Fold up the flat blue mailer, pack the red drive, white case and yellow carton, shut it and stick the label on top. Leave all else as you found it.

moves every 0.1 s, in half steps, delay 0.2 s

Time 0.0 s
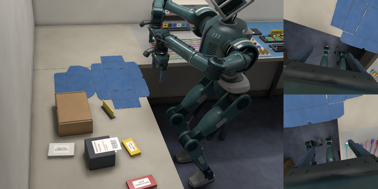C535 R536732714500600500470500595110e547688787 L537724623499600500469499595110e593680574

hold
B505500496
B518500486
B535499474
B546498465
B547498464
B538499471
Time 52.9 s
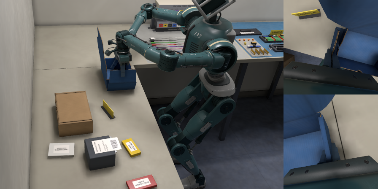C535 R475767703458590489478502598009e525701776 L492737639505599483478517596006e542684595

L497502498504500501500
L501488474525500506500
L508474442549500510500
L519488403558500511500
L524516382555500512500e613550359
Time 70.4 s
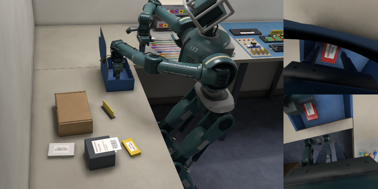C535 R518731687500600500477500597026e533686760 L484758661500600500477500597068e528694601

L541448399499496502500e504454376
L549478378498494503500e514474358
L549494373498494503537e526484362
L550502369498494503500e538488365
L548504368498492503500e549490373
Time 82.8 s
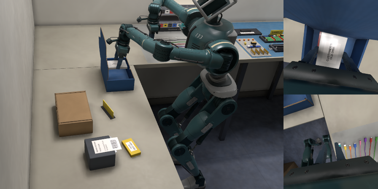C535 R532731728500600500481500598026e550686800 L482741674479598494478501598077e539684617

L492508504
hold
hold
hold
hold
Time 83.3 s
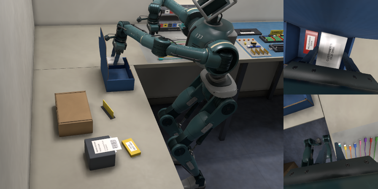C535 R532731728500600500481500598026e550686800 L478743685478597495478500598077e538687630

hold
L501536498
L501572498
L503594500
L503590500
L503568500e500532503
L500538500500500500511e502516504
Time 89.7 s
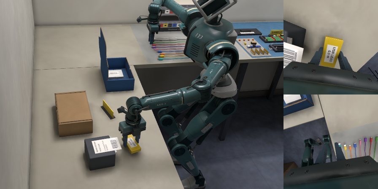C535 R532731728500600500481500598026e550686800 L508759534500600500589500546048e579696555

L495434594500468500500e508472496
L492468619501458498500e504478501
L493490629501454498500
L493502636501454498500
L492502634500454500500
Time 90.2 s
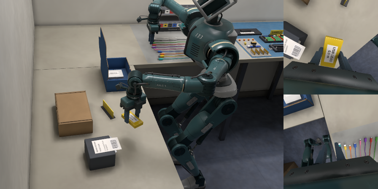C535 R532732728500600500481500598026e550686800 L507740555500600500574501567048e582688554

L492502634500454500500
L493500632502454501500e457488526
L492500634502452501500e450488533
L490500632500452500500e444486541
L481500628500452500500
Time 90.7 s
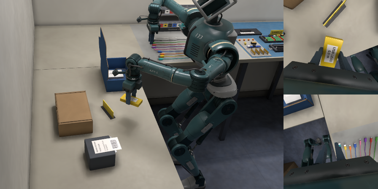C535 R532731728500600500481500598026e550686800 L505740591499600499540501592048e574687558

L472500627502452501500
L462500627502452501500
L455500627500454500500e426492592
L453500623500462500500e433492599
L451500622502470501500e442496604
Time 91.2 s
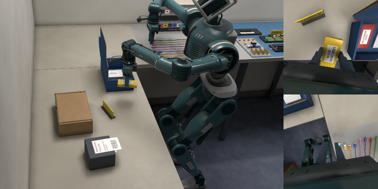C535 R532731728500600500481500598026e550686800 L498740626500600500497500600048e556684574

L451502619502482501500
L451506615
L467512582
L483514542
L493510510500500503500
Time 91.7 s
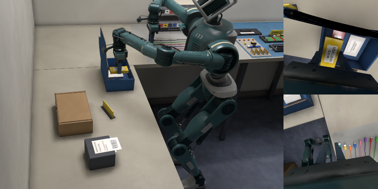C535 R532731728500600500481500598026e550686800 L485741658501600500478500598048e541685604

hold
hold
L500500500
L500504500
L499532502
L499562502
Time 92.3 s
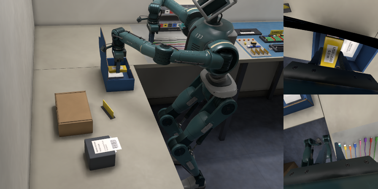C535 R532731728500600500481500598026e550686800 L484743661500600500478500598048e539686610

L499580502e497536505
L499578502e495536507
L499558502e497526505
L499536502500500500512
hold
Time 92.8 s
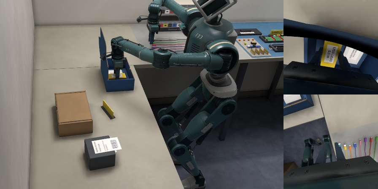C535 R532731728500600500481500598026e550686800 L484758661500600500478500598048e539694611

hold
L500500500
L500496500
L504470501
R494498498500504500500 L509438501502502501500
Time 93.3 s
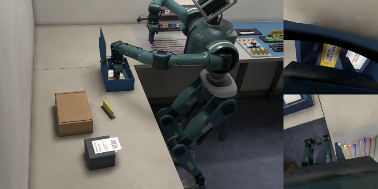C535 R532731728500600500481500598026e550686800 L484763662500600500478500598060e539696612

R465488495497524498500 L513414499504524501500
R429476490493548495500 L515402493507548500471
R399466483492566494500 L515400479509568501500e514454459
R384458480490576493506 L515404461509582504500e518458449
R377456480491582491500 L515412444511586505500e526466438
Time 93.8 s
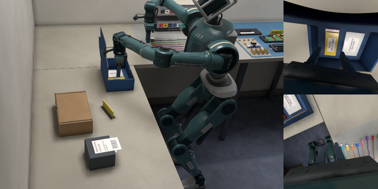C535 R525729727502600498499502600026e547686798 L486746661499600503495497600060e540688607

R374456481492584490500 L511422432511588508500e529476435
R376458479494582488500 L509428424510588510500
R378460478493580485500 L507430424510586510500
R378466476494580484500 L489438429511584512500
R379476471496576485500e452474405 L467448435510580514500
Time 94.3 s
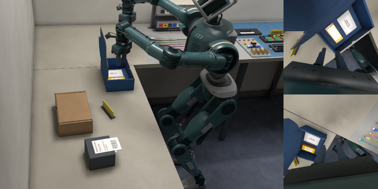C535 R492717722506599488567505574032e535680785 L490722646498599513568491573031e547680590

R397492469497554490500 L449472457506554509500
R412500468498530496500 L438492481502526504500
R421508469500516497500 L433504495500510503500
R440508475500508500500 L449506496
R465506483 L471506497499502502500
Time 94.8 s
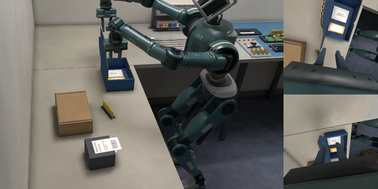C535 R463712714509597480596497527032e522676760 L480712632499598521597495525031e547679591

R486502492 L487502501
R494500498500500500500
hold
hold
R504528491502502501490 L498526506500500500490
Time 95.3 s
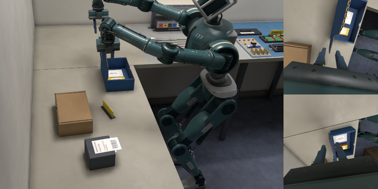C535 R454714711509597479597496523032e519677745 L473712631499598521597496522031e543679600

R506552485502502501484 L498550513500500500484e496520492
R505554486 L498554513e496520492
R504536491500500500478 L500536510500500500482
R503518495 L502518504
hold
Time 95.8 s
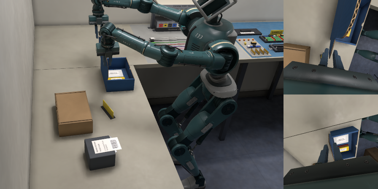C535 R455722708509598480597496522016e519680749 L472720633499598521597496522015e543682599

hold
R502502501500504500500 L501502498500496500500
R509502501500526500500 L509502501498476499500
R518500503502550501500 L517502507498450499500
R527500499503574500500 L525502513497426498500
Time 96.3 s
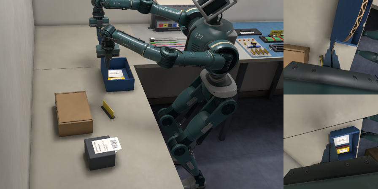C535 R456724708508598480598496521002e519681750 L472722634498598521597497523001e543683598

R533500494503592500500 L528502519497410498500e518486467
R535500488502600501500 L528502527497402498500e513478482
R535500481503602502500 L526502533496398499500e506476499
R534502475502602504500 L520504538496398502500e500474514
R532504471499602504500 L517506541498398506500
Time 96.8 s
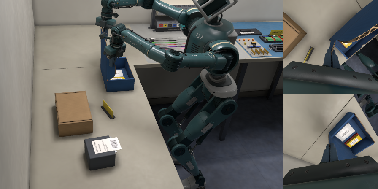C535 R463724707492598482588498453002e524679765 L478722638485598513560498580001e548681588

R534508472494594508500 L519510543499406516500
R537514475491584516500 L522516542499416529500
R538522488488554521500 L527522531498448538500
R537528499488522524500e518498534 L531528522495480543500
R538534509493500527500 L535538512487500547500
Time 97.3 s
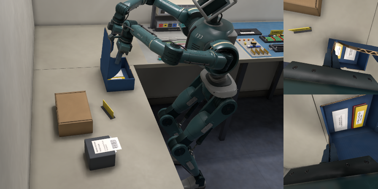C535 R472725700470595494518500402002e526673768 L484724647469595492473499596002e547675592

R538542512495490531500 L538544509484510547500
R532548513497488539500 L534552507482512546500
R529552511498490545500 L530556506482512546500e486520517
R521550508496494544500 L523554506485508543500e478528531
R515544503497496539500 L517550504488506535500e476538534
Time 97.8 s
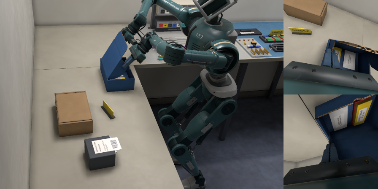C535 R482734702440579487515496401002e532677781 L494732650430569482470495595002e548675590

R507526500498498523500 L508534503492504519500e484526523
R501510498 L500518503498502503500
R498502496504498498500
hold
L499510502499502494514
